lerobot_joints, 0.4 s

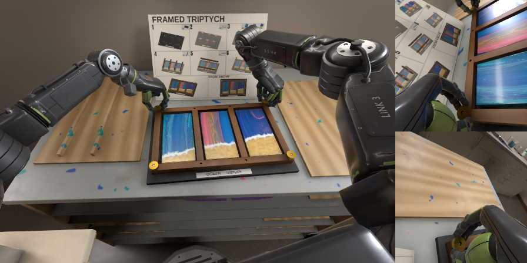R joints 95 33 -112 51 -90 111 -26, 531 -400 52, 0 0 -100, -76 -65 0, 18, tips 15 30 124, 24 62 125, 6 65 126, -10 40 59, -21 40 53. L joints 79 14 -76 59 93 -61 -32, 598 -16 52, 1 0 -100, -32 95 0, 18, tips 17 -30 124, 24 -62 125, 6 -64 125, -10 -40 59, -21 -40 53. Torso joints 380. Base. Head -16 50. Camera 98 -23 494, 62 -17 -77, -27 -96 0
{"right_j1.pos": 95.2, "right_j2.pos": 33.0, "right_j3.pos": -112.4, "right_j4.pos": 50.8, "right_j5.pos": -89.9, "right_j6.pos": 111.4, "right_j7.pos": -26.4, "right_grip.pos": 19, "right_thumb_x.pos": 14.7, "right_thumb_y.pos": 30.4, "right_thumb_z.pos": 123.9, "right_index_x.pos": 23.7, "right_index_y.pos": 62.4, "right_index_z.pos": 125.4, "right_middle_x.pos": 6.3, "right_middle_y.pos": 65.2, "right_middle_z.pos": 125.5, "right_ring_x.pos": -9.8, "right_ring_y.pos": 40.3, "right_ring_z.pos": 59.5, "right_little_x.pos": -21.0, "right_little_y.pos": 39.6, "right_little_z.pos": 53.0, "left_j1.pos": 79.2, "left_j2.pos": 13.8, "left_j3.pos": -76.3, "left_j4.pos": 59.2, "left_j5.pos": 93.3, "left_j6.pos": -61.1, "left_j7.pos": -32.1, "left_grip.pos": 19, "left_thumb_x.pos": 16.9, "left_thumb_y.pos": -29.6, "left_thumb_z.pos": 124.1, "left_index_x.pos": 23.6, "left_index_y.pos": -62.0, "left_index_z.pos": 124.7, "left_middle_x.pos": 6.3, "left_middle_y.pos": -63.6, "left_middle_z.pos": 124.8, "left_ring_x.pos": -9.7, "left_ring_y.pos": -40.1, "left_ring_z.pos": 59.3, "left_little_x.pos": -20.9, "left_little_y.pos": -39.5, "left_little_z.pos": 53.3, "t1.pos": 380.0, "forward.pos": 0.0, "left.pos": 0.0, "turn_left.pos": 0.0, "pan.pos": -15.6, "tilt.pos": 49.9}

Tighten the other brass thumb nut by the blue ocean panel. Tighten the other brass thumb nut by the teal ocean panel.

{"right_j1.pos": 100.5, "right_j2.pos": 39.8, "right_j3.pos": -117.0, "right_j4.pos": 71.2, "right_j5.pos": -99.2, "right_j6.pos": 102.4, "right_j7.pos": -40.3, "right_grip.pos": 27, "right_thumb_x.pos": 14.7, "right_thumb_y.pos": 26.8, "right_thumb_z.pos": 123.9, "right_index_x.pos": 23.7, "right_index_y.pos": 65.4, "right_index_z.pos": 125.3, "right_middle_x.pos": 5.3, "right_middle_y.pos": 67.7, "right_middle_z.pos": 125.0, "right_ring_x.pos": -9.8, "right_ring_y.pos": 39.9, "right_ring_z.pos": 60.9, "right_little_x.pos": -20.8, "right_little_y.pos": 39.7, "right_little_z.pos": 53.8, "left_j1.pos": 79.0, "left_j2.pos": 17.3, "left_j3.pos": -79.3, "left_j4.pos": 74.0, "left_j5.pos": 68.1, "left_j6.pos": -57.9, "left_j7.pos": 15.4, "left_grip.pos": 26, "left_thumb_x.pos": 16.4, "left_thumb_y.pos": -27.7, "left_thumb_z.pos": 124.1, "left_index_x.pos": 23.6, "left_index_y.pos": -65.6, "left_index_z.pos": 124.8, "left_middle_x.pos": 6.3, "left_middle_y.pos": -67.7, "left_middle_z.pos": 124.9, "left_ring_x.pos": -9.9, "left_ring_y.pos": -40.0, "left_ring_z.pos": 59.7, "left_little_x.pos": -20.2, "left_little_y.pos": -39.6, "left_little_z.pos": 54.2, "t1.pos": 380.1, "forward.pos": 0.1, "left.pos": 0.0, "turn_left.pos": 0.0, "pan.pos": -15.4, "tilt.pos": 49.9}
